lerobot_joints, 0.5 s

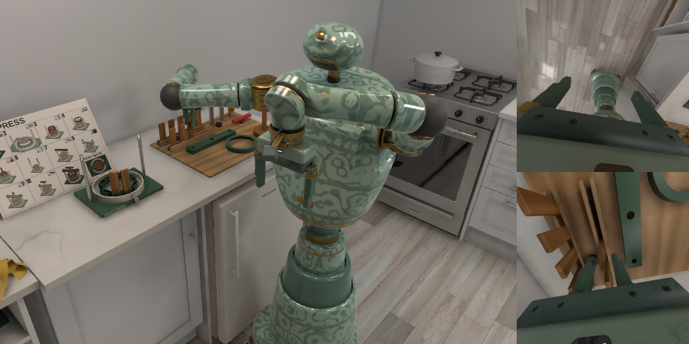R joints 86 53 102 95 64 103 4, -22 -683 102, 0 0 -100, 8 100 0, 32. L joints 130 23 -107 73 163 -121 89, 504 144 379, 0 0 -100, 0 -100 0, 110. Torso joints 396. Base. Camera 1154 562 894, -68 -51 -52, -61 79 2
{"right_j1.pos": 85.9, "right_j2.pos": 53.3, "right_j3.pos": 101.9, "right_j4.pos": 94.9, "right_j5.pos": 63.6, "right_j6.pos": 103.0, "right_j7.pos": 3.6, "right_grip.pos": 29, "left_j1.pos": 130.1, "left_j2.pos": 23.0, "left_j3.pos": -106.7, "left_j4.pos": 73.5, "left_j5.pos": 163.1, "left_j6.pos": -121.1, "left_j7.pos": 89.4, "left_grip.pos": 100, "t1.pos": 395.9, "forward.pos": 0.0, "left.pos": 0.0, "turn_left.pos": 0.0}

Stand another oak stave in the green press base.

{"right_j1.pos": 86.0, "right_j2.pos": 53.3, "right_j3.pos": 101.8, "right_j4.pos": 95.0, "right_j5.pos": 63.5, "right_j6.pos": 103.1, "right_j7.pos": 3.4, "right_grip.pos": 0, "left_j1.pos": 130.1, "left_j2.pos": 23.0, "left_j3.pos": -106.7, "left_j4.pos": 73.5, "left_j5.pos": 163.1, "left_j6.pos": -121.1, "left_j7.pos": 89.4, "left_grip.pos": 100, "t1.pos": 395.9, "forward.pos": 0.2, "left.pos": 0.1, "turn_left.pos": 0.0}
